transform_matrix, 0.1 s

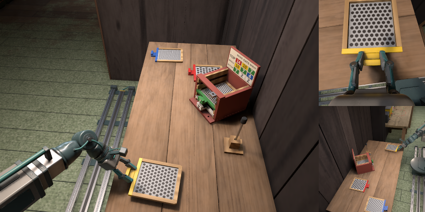R 452 423 40, 65 -6 -75, -10 -100 0, 39. Base. Camera 618 -25 868, -8 71 -70, 99 11 -1
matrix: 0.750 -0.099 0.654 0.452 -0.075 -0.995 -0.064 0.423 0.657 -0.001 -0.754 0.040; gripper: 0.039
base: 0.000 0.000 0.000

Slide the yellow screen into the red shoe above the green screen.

matrix: 0.745 -0.099 0.660 0.452 -0.074 -0.995 -0.065 0.423 0.663 0.000 -0.749 0.056; gripper: 0.030
